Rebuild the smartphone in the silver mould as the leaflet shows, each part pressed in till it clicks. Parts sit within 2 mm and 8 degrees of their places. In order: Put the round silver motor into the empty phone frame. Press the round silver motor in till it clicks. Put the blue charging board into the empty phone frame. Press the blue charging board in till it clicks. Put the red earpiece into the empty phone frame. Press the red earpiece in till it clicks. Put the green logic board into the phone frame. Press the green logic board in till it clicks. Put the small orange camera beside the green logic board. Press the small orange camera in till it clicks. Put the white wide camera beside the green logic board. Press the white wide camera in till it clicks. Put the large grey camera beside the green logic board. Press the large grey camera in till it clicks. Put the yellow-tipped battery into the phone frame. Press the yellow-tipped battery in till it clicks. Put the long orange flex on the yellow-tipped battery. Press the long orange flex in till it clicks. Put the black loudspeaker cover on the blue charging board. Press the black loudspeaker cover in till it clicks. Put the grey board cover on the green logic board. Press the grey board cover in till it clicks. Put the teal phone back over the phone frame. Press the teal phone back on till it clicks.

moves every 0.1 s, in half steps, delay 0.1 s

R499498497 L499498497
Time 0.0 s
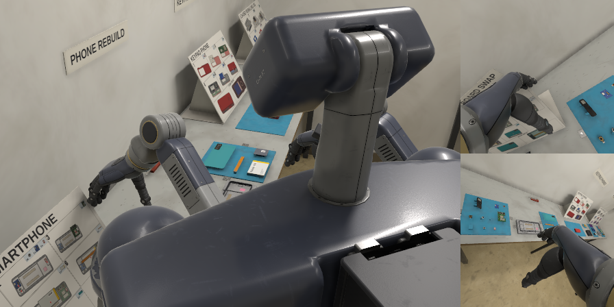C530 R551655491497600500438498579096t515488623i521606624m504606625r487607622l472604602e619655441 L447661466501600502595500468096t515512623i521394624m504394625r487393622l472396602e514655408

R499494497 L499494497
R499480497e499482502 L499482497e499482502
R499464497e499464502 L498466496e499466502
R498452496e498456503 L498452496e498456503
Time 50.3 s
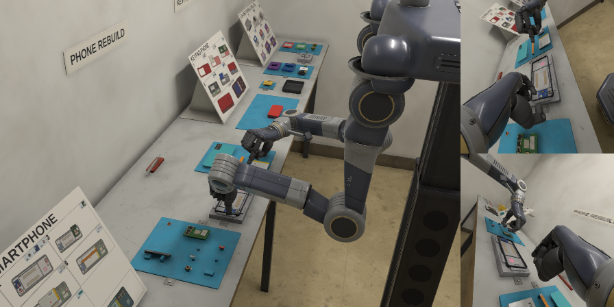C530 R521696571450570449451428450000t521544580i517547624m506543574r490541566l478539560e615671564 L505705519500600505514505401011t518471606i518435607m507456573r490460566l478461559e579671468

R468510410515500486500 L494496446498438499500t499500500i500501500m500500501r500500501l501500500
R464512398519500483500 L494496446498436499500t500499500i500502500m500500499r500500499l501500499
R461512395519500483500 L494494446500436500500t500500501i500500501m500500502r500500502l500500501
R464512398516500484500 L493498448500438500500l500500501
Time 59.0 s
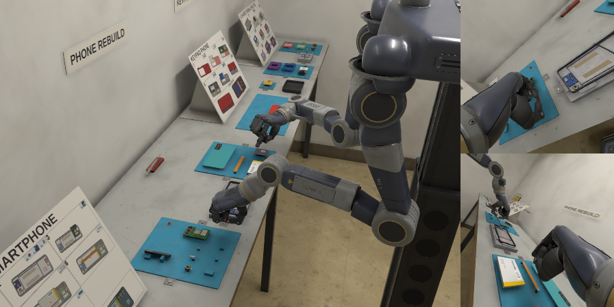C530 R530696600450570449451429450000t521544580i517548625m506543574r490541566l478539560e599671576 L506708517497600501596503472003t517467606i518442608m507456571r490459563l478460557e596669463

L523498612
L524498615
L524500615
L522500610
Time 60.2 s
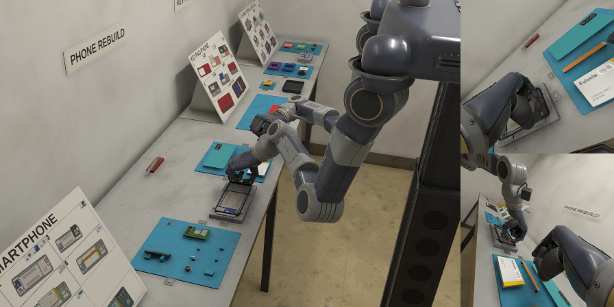C530 R530696600450570449451429450000t521544580i517548625m506543574r490541566l478539560e599671575 L515712564497600501596503472003t517467606i518442608m507456571r490459563l478460557e559669478

L501498498
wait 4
L500498496
hold
hold
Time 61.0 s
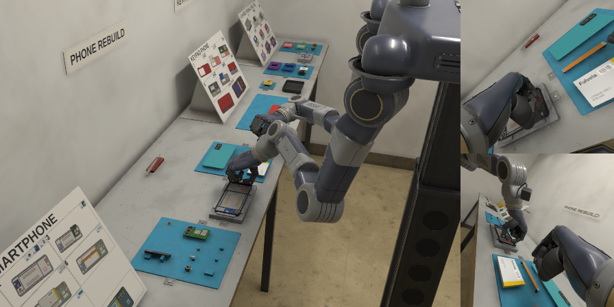C530 R530696601450570449451429450000t521544580i517548625m506543574r490541566l478539560e599671575 L515712563497600501596503472003t517467606i518442608m507456571r490459563l478460557e559669478

hold
L501500498
L499502497500502500500
L499504497497504501500
L499506497496504500500
L498504499496504500500
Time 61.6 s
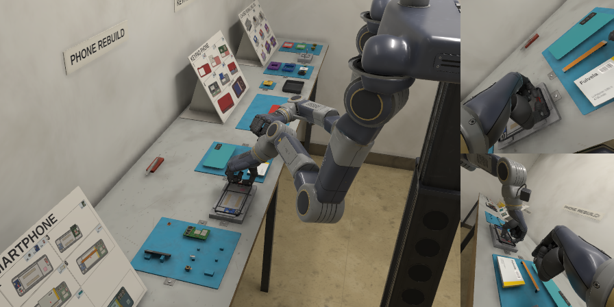C530 R530696601450570449451429450000t521544580i517548625m506543574r490541566l478539560e599671575 L515713563497600499595503470003t517467606i518442608m507456571r490459563l478460557e559669478

L498504499
L501504498500502500500
hold
hold
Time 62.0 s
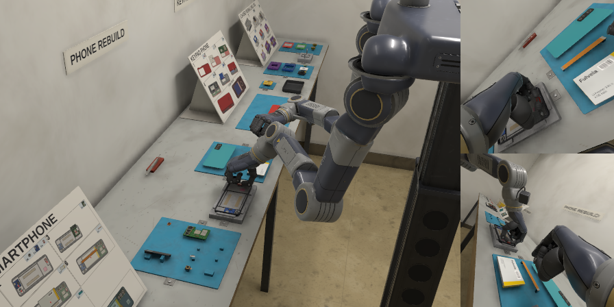C530 R530696601450570449451429450000t521544580i517548625m506543574r490541566l478539560e599671575 L514714563497600498595502469003t517467606i518442608m507456571r490459563l478460557e559668478

hold
Li500501499
Lt501500500i500501500
L504500498t500502500i500498500
Lt500503500i500497500
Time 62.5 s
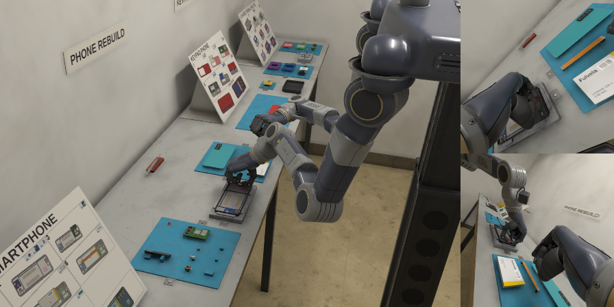C530 R530696601450570449451429450000t521544580i517548625m506543574r490541566l478539560e599671575 L514714563497600498595502469003t518467606i518442608m507456571r490459563l478460557e559668478

Li499495500m500500501r500500501
L501498498t500501500m500500502r500500502l500500501
Ll500500502
Lm500500502r500500502l501501502
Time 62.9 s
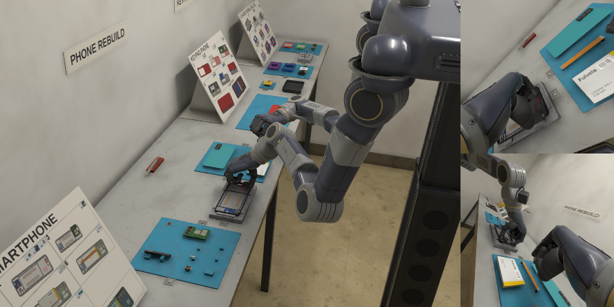C530 R530696601450570449451429450000t521544580i517548625m506543574r490541566l478539560e599671575 L515714563497600498595502469008t518470606i518437608m507456573r490459565l478460558e559669478

hold
Lr500501501
Li500500499l500500501
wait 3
L501496498
L501492498
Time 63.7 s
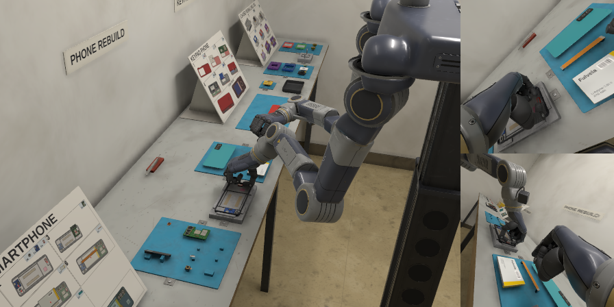C530 R530696601450570449451429450000t521544580i517548625m506543574r490541566l478539560e599671575 L514714563497600498595502469008t518470606i518437608m507456574r490460566l479461560e559668478

L501482498
L502476497
L502476497
L501480498
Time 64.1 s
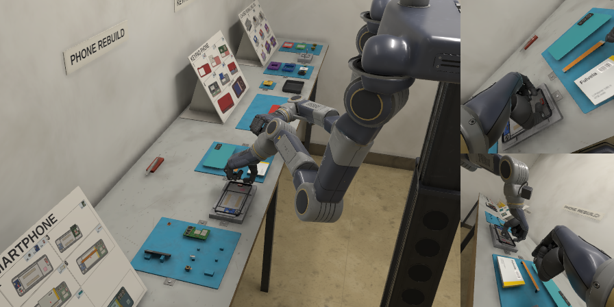C530 R530696601450570449451429450000t521544580i517548625m506543574r490541566l478539560e599671575 L515709563497600498595502469008t518470606i518437608m507456574r490460566l479461560e558668478

L501488498
hold
L501498498
hold
hold
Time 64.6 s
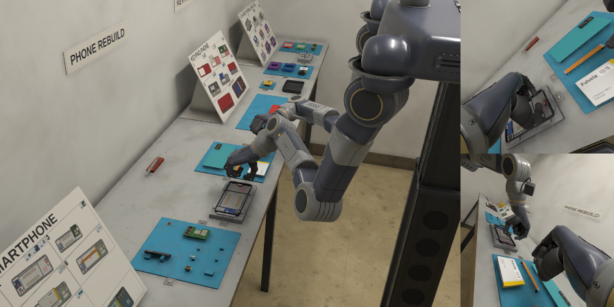C530 R530696601450570449451429450000t521544580i517548625m506543574r490541566l478539560e599671575 L514708563497600498595502469008t518470606i518437608m507456574r490460566l479461560e558668479

hold
L497496489500506500500t499508501i499492500
L491492476500516500500t499510501i499489500
L479488456500532500500t499509501
R500498496 L471488437501546498500t499504499
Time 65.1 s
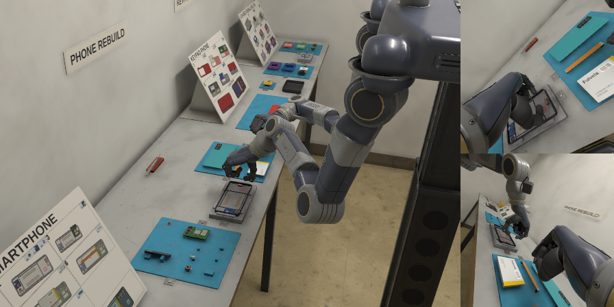C530 R530696601450570449451429450000t521544580i517548625m506543574r490541566l478539560e599671575 L513707560497600498592502460021t517478607i517428608m507456574r490460566l479461560e562670473

R496500484504500498500 L465490429503552499500t500501499
R488502468508500493500 L462494425502554501500
R480506447514498487500 L461494423502556501500
R469510425519498483500 L460494422502558501500
